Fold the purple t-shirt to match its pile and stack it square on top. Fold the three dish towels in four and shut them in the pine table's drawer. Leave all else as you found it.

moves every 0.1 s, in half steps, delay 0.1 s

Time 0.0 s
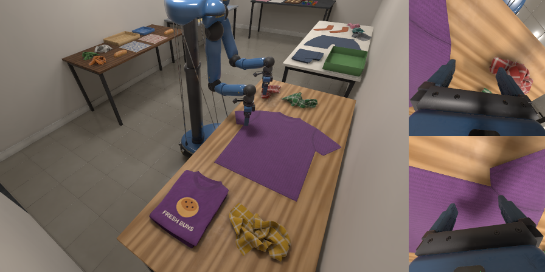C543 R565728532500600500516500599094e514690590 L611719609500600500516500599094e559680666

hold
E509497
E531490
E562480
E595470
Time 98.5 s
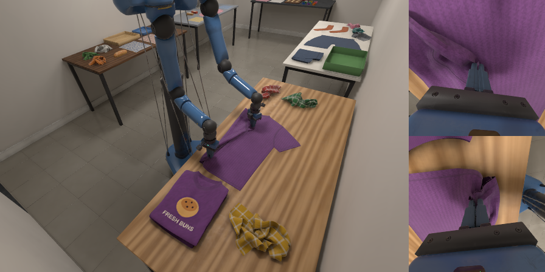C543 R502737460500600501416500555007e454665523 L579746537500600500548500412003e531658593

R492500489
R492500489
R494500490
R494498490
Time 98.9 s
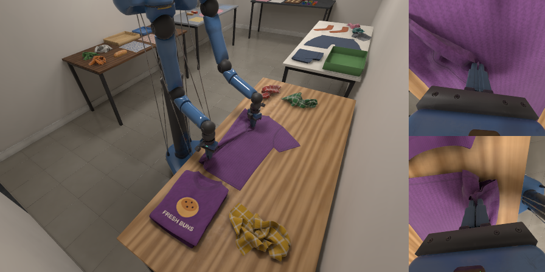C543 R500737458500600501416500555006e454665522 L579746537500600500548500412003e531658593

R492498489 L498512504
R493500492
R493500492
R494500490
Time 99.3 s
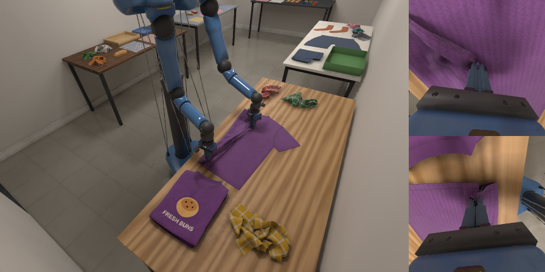C543 R498737457500600500416500555006e454665522 L579746537500600500548500412003e531658593

R494500490
R496498491
R494498490
R494500490
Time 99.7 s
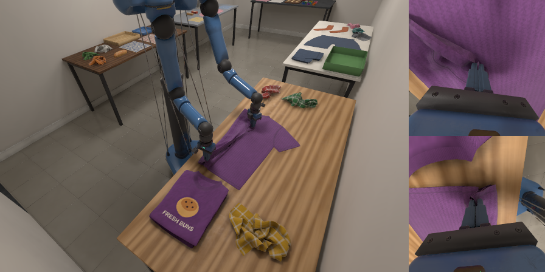C543 R496736455500600500416500555006e454665521 L579746537500600500548500412003e531658593

R493500492
R495498493
R496500494
R498500495
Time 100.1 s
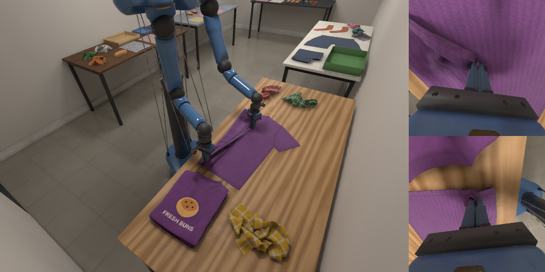C543 R495736453500600501416500555006e454664521 L579746537500600500548499412003e531658593

hold
hold
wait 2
R500490500499502502490 L497496505500502500500
R498480499 L495480509
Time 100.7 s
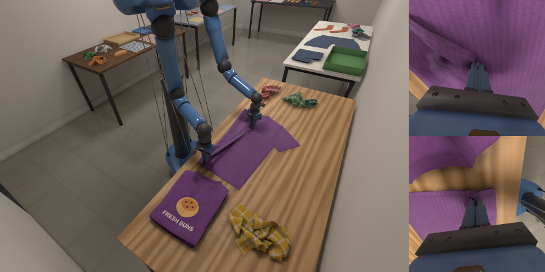C543 R494736453500600500416500555006e454665521 L579746537500600499548499412003e530658594

R496468498498502499500 L495460511499504497500
R493460501497502496500 L494442512497504496500
R490458502497504496500 L490438515497504496500
R490458502499504497500 L488438514499504497500
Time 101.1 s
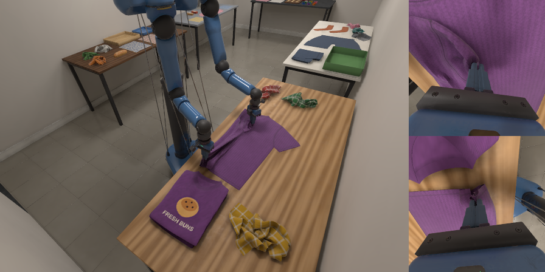C543 R494729453501600499417501556004e453665522 L578738539502600498546498411003e526661599

R493458501499502497500 L488440514499504497500
R495460502499502497500 L490442515500504496500
R495460502497504496500 L489442517498504495500
R492460503497504496500 L488440519497502496500
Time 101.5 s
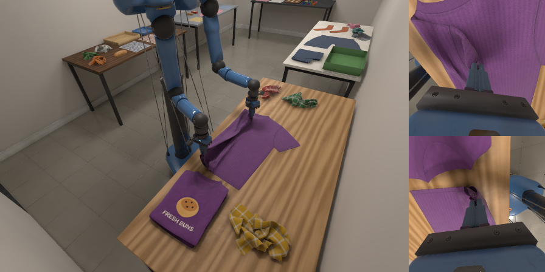C543 R492720453503600498419504558004e452665524 L576724542505600497543495410003e521663605

R492456503496502494500 L486438520496496496500
R495450502494502490500 L485434521495492493500
R494448504494502490500 L484432523493492492500
R494448504494502490500 L484432523493492492500
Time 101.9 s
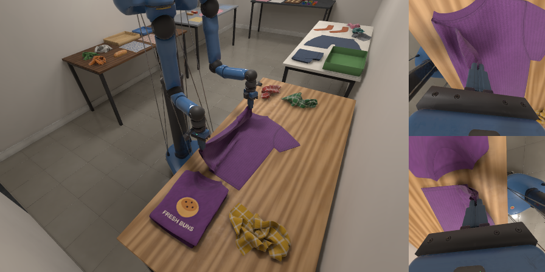C543 R491710454508599494420510560004e450665527 L573710547509599494545490411003e516664611

R495448502496504491500 L484434523493492492500
R494452504496504491500 L481438524495492493500
R493460505494502490500 L480446526495492493500
R491466504494502490500 L477456529492492494500
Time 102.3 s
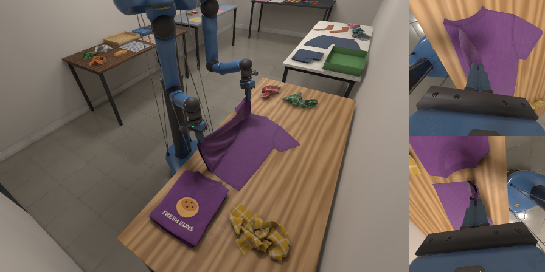C543 R489697455516598489423519561004e449665531 L568694553517598489550482416003e510665618

R488474505495502493500 L474470529492490494500
R487488509497502496500 L469482529495490493500
R481508515503502504500 L463492533496490496500
R474526520508500511500 L459500537494488499500
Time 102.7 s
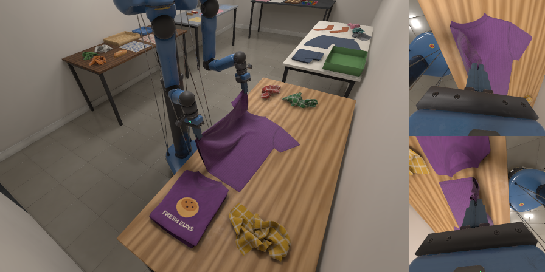C543 R487693456520597486425525561004e448665533 L563688559523596485554475420003e505665624

R467542526510500516500 L453506539496486500500
R462554530510500516500 L450508542496486500500
R463558533510500516500 L450508542496488500500
R463558533512502517500 L451510540495488502500
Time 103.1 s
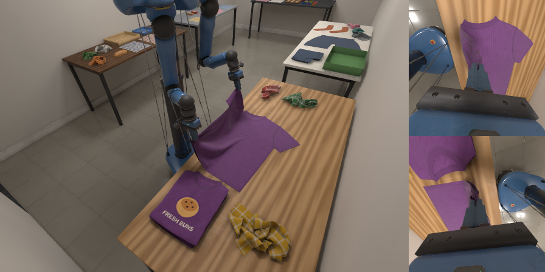C543 R480702461510599493423513563004e446665538 L553689567525596484562472427003e496663638

R465556529512500517500 L455514536496488503500
R469554527510500516500 L460518531500490504500
R469556525510500516500 L463522528502494505500
R469556525512500517500 L464528527502494505500
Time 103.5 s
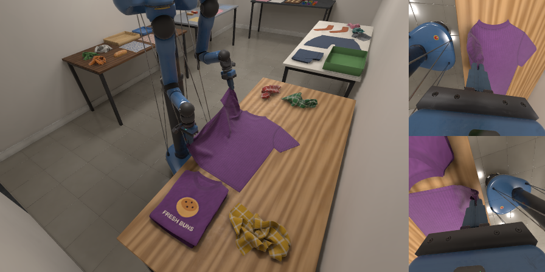C543 R471716469496600502423496563004e444664542 L541692576524596485569472433003e489657654

R472554524512500517500 L465534525500492504500
R472552524510500516500 L467536526500492504500
R472548524510500516500 L467536526501494507500
R472544524508500515500 L466538528501494507500
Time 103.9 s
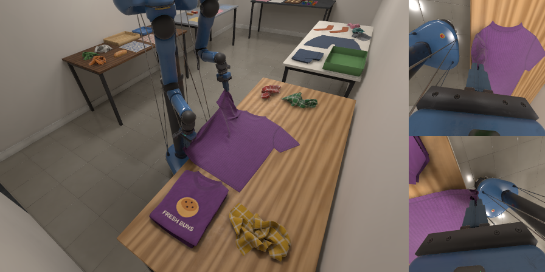C543 R465728474484598511424481562004e444664542 L534700582521597486573475437003e489652663

R473538522507500513500 L465540529502494505500
R476532521506500510500 L466540528502494505500
R481524515505500507500 L473534522
R486516511 L481524515501498503500
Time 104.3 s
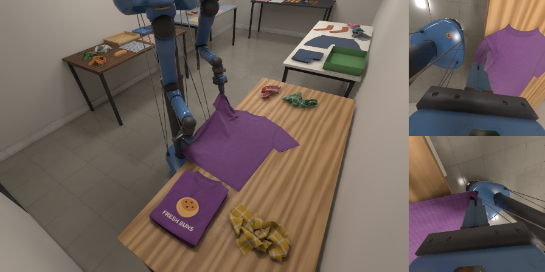C543 R460736479476596515426471561004e444664542 L527708587518598488577478440003e491649670

R493506505501500503500 L491512509
hold
hold
hold
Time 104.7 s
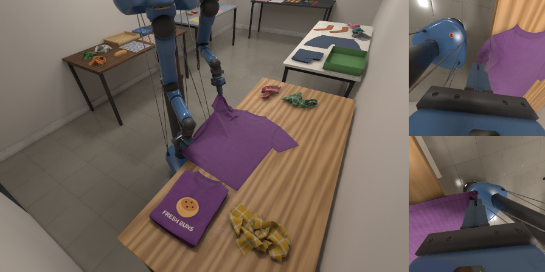C543 R458738480473595517427469561004e444664542 L525711590517598489578480440003e493647673

hold
hold
L498500499
hold
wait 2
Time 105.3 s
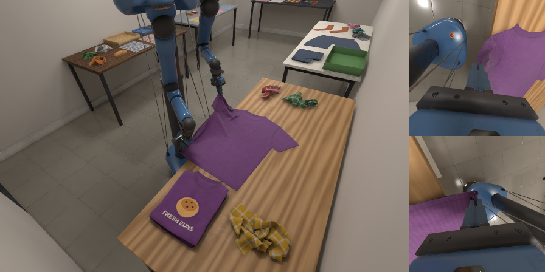C543 R458738480474595517427469561004e444664542 L525711590517598489577480440003e493647673

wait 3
R501498498 L508500488500502500500
R504496493501500498500 L518502478502504501500
R505494489499500497500 L525506468504508502500
R505494487497500496500 L531508462504510502500
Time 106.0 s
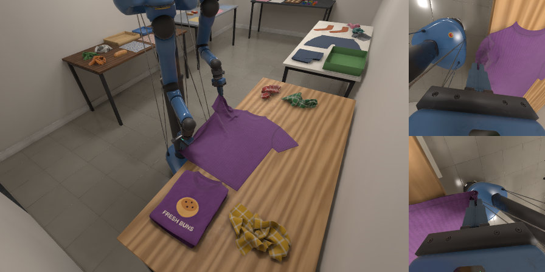C543 R458738480474595517427469561004e444664542 L527712587517598489577480439003e492649669

R507494486497500496500 L536508460504510502500
R509492487499500497500 L538510461504512504500
R509492487499500497500 L537512463504512504500
R510492485499500497500 L539512463504512504500
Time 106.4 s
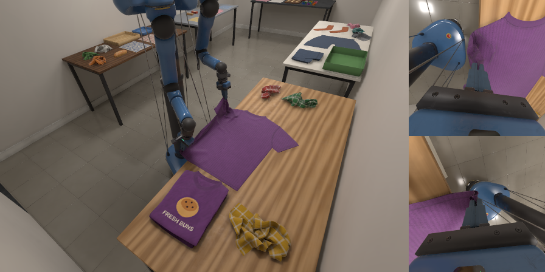C543 R460736476477596515426473561004e445665540 L535714577513599491571484431003e491658652

R510494485499500497500 L538514465506512505500
R510494485 L538516465506512505500
R510494485498500499500 L538516465504512504500
R512496486497500496500 L538516465504512504500
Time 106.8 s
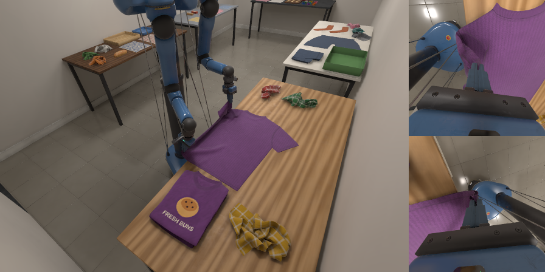C543 R462735473479597515425474561004e446665538 L543717570509599494565490425003e494662641

R511500488 L537516467506512505500
R511500488499500497500 L539514468506512505500
R512502486497500496500 L539514468506510505500
R513504484496500496500 L539516466508508506500
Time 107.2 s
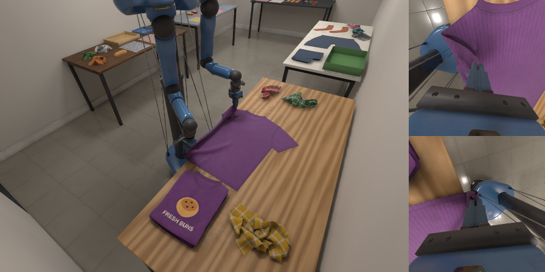C543 R465734470481597513425477561004e447665536 L551721563504600497558495419003e502665629

R513504487497500496500 L539516468508510506500
R513504488497500496500 L539516468506510505500
R513506488497500496500 L539518468506510505500
R513506488497500496500 L538518470506510505500
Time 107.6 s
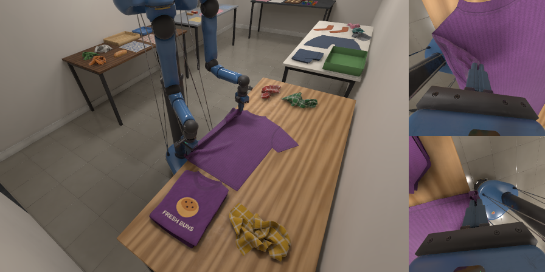C543 R468735467484598511424480562004e447665534 L560725556499600503552503415003e511665617

R512506486496500494500 L538520470506508505500
R512508486495500493500 L538522470507508504500
R513510488495500493500 L538522470509508505500
R512510490495500493500 L537524472509508505500
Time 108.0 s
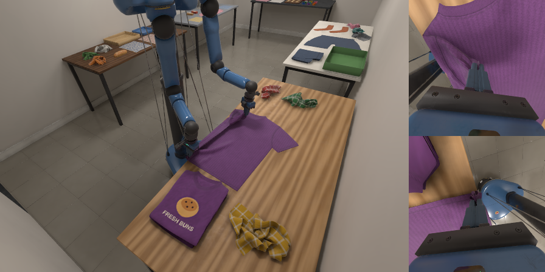C543 R470737464488599508423485563004e448665532 L569730549495600509546510412003e521663605

R510512489496500491500 L537526472506506505500
R512516490496500491500 L536528473506506505500
R512520490494500490500 L532532476509506505500
R512522490492500489500 L529534479509504505500
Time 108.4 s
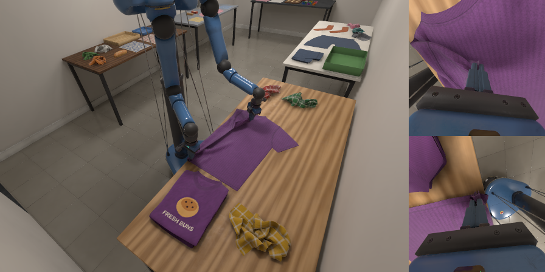C543 R473740462494600505423492563004e448665532 L577736542491598515541517410003e532657592

R508520493493500492500 L523528485507502504500
R504514496496500496500 L515520492505502503500
R503506499
R500502500 L500502500
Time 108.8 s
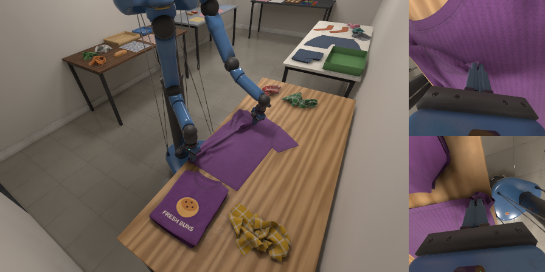C543 R475744460500600500423500563004e448665532 L582742539489597521538524411003e542648580

R500500500
hold
hold
R505502498 L501502498
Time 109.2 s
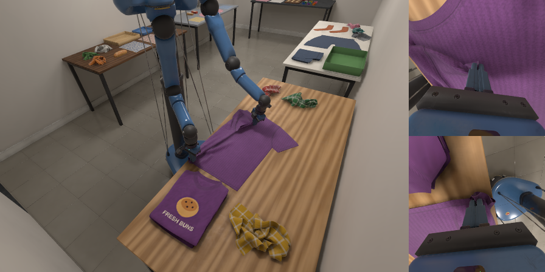C543 R475745460500600500423500563004e448665532 L582743539489597521538524410003e543648580

R511504496 L502502496
R514504494 L503504495
R517504493 L505506494
R516506495499500497500 L505504494
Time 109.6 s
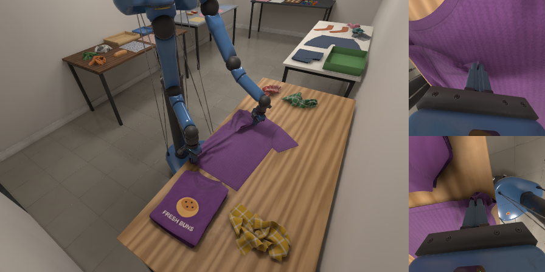C543 R477745460500600500423500563004e449665531 L582743538489597521538524411003e544646578

R511504496
L501500498
R502502501
hold
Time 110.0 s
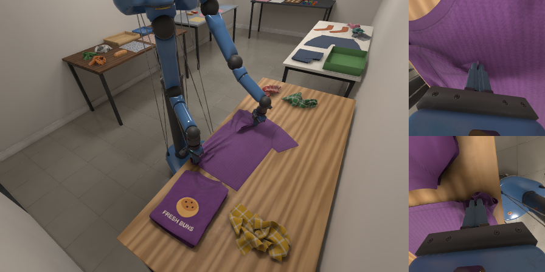C543 R480746459501600500423501563004e449665529 L583744537489597521538524411003e546644576

L500500500
hold
hold
R503504495499500502514 L504498497499502497512
R507506490501500503538 L505496494497502496523
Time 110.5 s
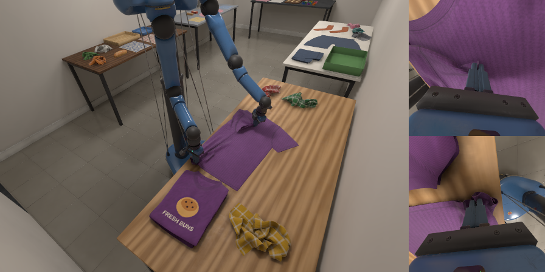C543 R480746459501600500423501563004e449665529 L583744537489597521538524411003e546643575

R514504485 L505492489495500497500
R520500483 L508488484491500495527
R514494489 L506484488489500495500
R507482495 L503478495489500495520
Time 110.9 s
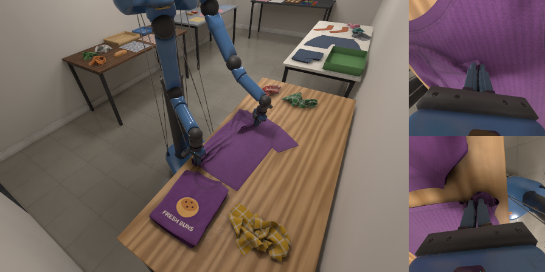C543 R483746455499600500422499563024e451665525 L585742534493598516538517409022e542648580

R504470497 L502472496489500495500
R503466499 L501472498491500495500
R504468497 L501474498493500496500
R504472496 L502478496494500495500
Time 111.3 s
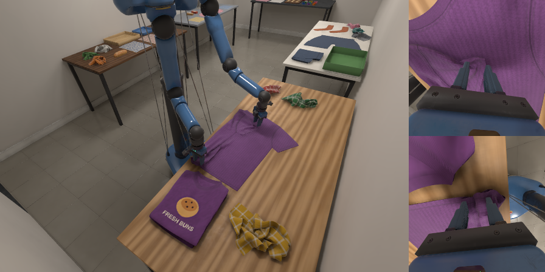C543 R484740455500600500422500563042e451665525 L585736533496600508539509408035e537653586

R508474493 L504480496494500495500
R509474491500500500497 L504480497496500496500
R511474492500500500497 L504480497496500496500
R512474490 L501480498496500496503
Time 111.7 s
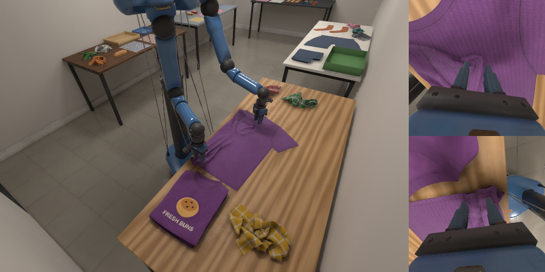C543 R486734453500600500423500563042e452665524 L586731533500600504539504408035e534656590

R512474490 L504480497494500495500
R514474489 L504482497494500495500
R515476488 L505484498495500497500
R514478485 L506484496495500497500
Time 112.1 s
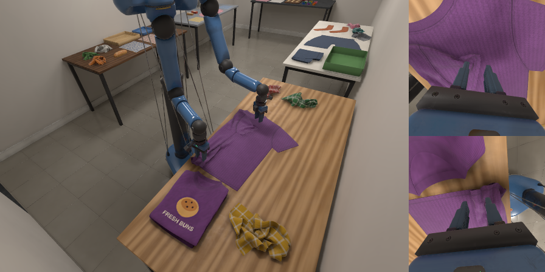C543 R488729451500600500422500563039e453665522 L587728532504600500539499408038e533657592

R513484488 L504490497496500496500
R509488491 L503494499
R504494497 L500496500
hold
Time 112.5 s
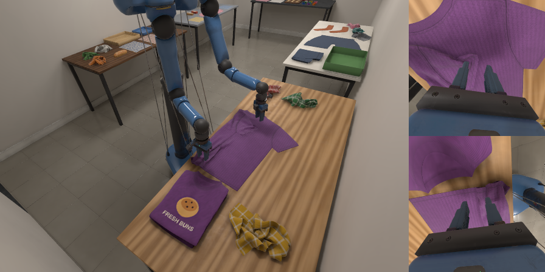C543 R491725448500600500423500563039e455664519 L588725532506600497539495408038e532658593

hold
hold
R500500500 B502498500
B506494500
L501500498 B512487500
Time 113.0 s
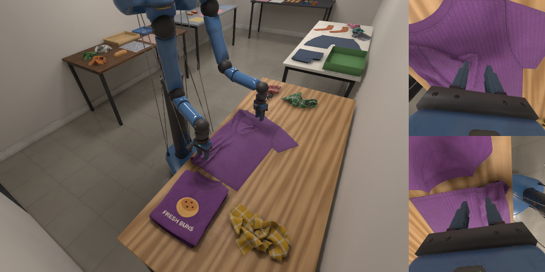C543 R491725448500600500423500563039e455664518 L588725531506600497539495408038e532658592

B519481500
B525475500
B529471500
B531467500
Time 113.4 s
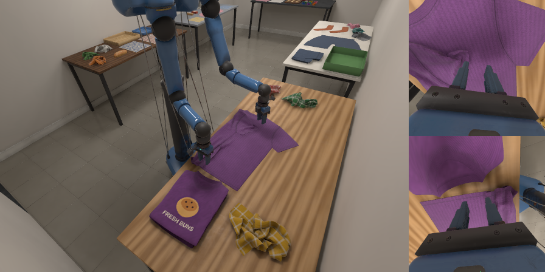C543 R493725438500600500423500563039e457664508 L590725521506600497539495408038e534658582

B532467500
B533467500
B531469500
B528471500
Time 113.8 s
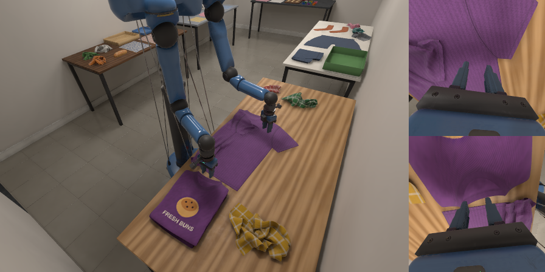C543 R498725417500600500423500563039e461664488 L594725500506600497539495408038e538658562

B524475500
B520480500
B514486500
B508492500
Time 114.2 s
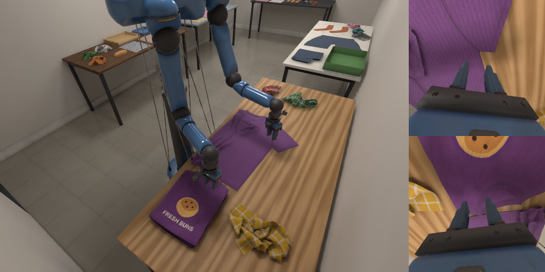C543 R501726399499600500423499563039e464664470 L598725483506600498539495408038e542658544

hold
hold
hold
hold
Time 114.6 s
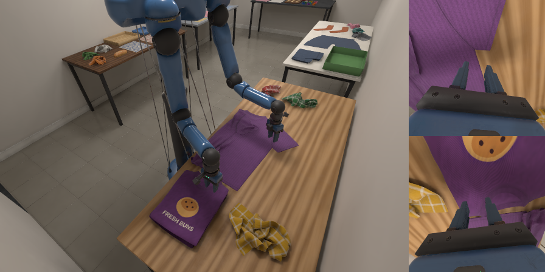C543 R501725398500600500423499563039e465664469 L598725481506600497539495408038e542658543

hold
hold
R513492505 L517490502
R530478515500500500497 L538478510501500503500
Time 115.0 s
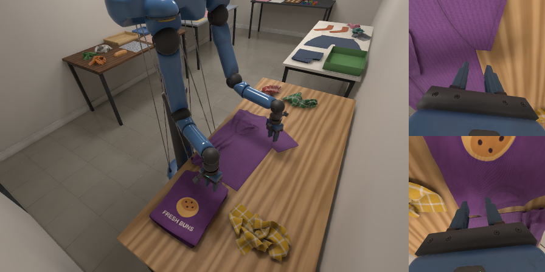C543 R501725398500600500423500563039e465664469 L598725482506600497539495408038e542658543

R546466523 L554468516
R556460526 L567462518501502503497
R561458526 L574460517503502504500
R561458526 L575458516503502504500
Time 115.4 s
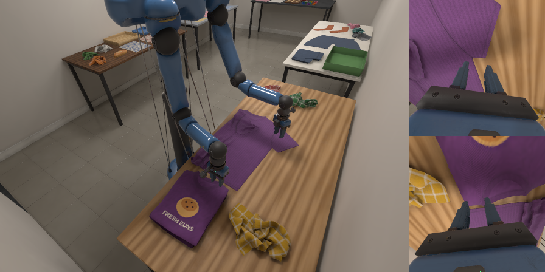C543 R511719403499600500423500563036e466664469 L609719484504600498538496408038e549654541

R561458526 L572458516
R559460525501500498497 L572458516502500501500
R559458525 L572456516503502504500
R558460527 L570458517
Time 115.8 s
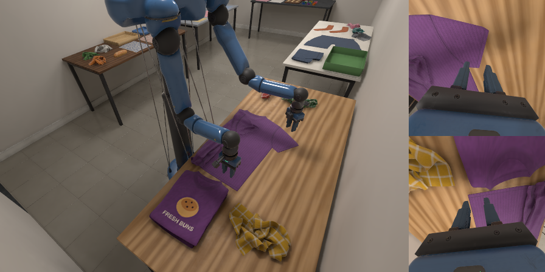C543 R526708409500600500423500563033e473663466 L628708488502600499537499407035e565644536

R547468522 L555468515502500501497
R531478514 L538478510502500501497
R515488505 L519488503
hold
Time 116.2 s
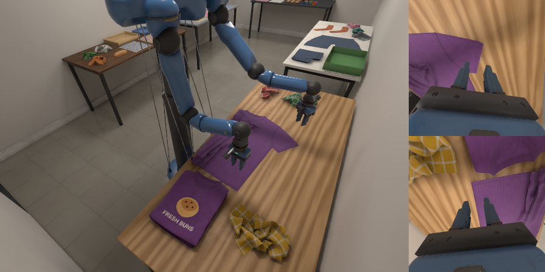C543 R535702413500600500422500563033e477662464 L639702491500600500536500407035e572638535

hold
hold
hold
hold
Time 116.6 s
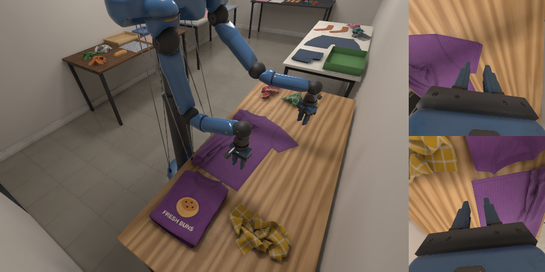C543 R535702413500600500423500563033e477662464 L639702491500600501536501407032e572638534

hold
hold
R499500502 L499498502
hold
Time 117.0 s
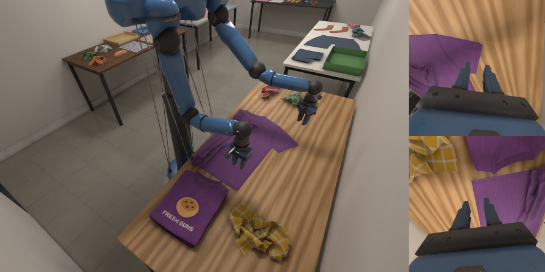C543 R535702413500600500423500563033e477662464 L639702491500600501536500407032e572638534

R499498502 L499500502
hold
hold
hold
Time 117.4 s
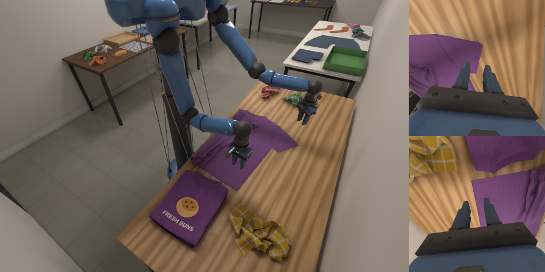C543 R535702414500600500423500563033e477662465 L639702491500600501536500407032e572638535

R500504500 L500502500
R500512500e500512500 L499512502e500514500
R498524499e501528498 L499524502e499528502
R500536500e500538500 L500536500e500538500
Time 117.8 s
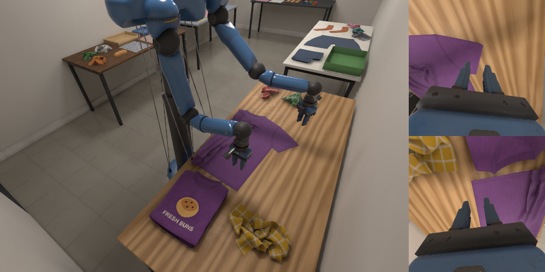C543 R535704414500600500423500563033e477663465 L639704491500600501536501407032e572639535

R500546500e500540500 L501546498e500540500
R500552500e499542502 L500552500e500540500
R500546500e500540500 L500546500e500540500
R499538502e500540500 L500538500e500540500
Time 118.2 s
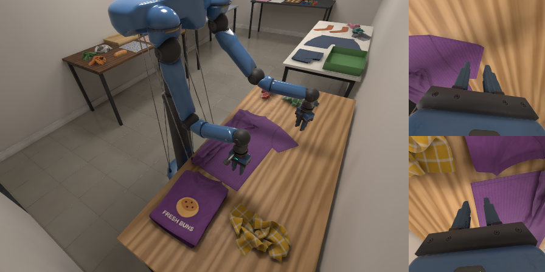C543 R535715413500600500423500563033e476672465 L639715491500600501536501407032e572648535

R499536502e500540500 L498536499e500540500
R499538502e500540500 L498538499e500540500
R500540500e500540500 L500538500e500540500
R500542500e500540500 L500540500e500540500
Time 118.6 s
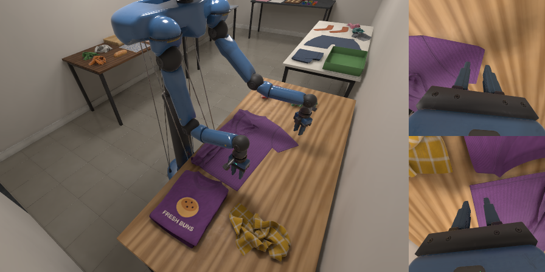C543 R535725414500600500423500563033e476683465 L639725491500600501536500407032e572659535

R500538500e501540498 L500538500e499540502
R498538499e500540500 L499540502e499540502
R498538499e500540500 L499538502e500540500
R499536502e500540500 L500536500e500540500
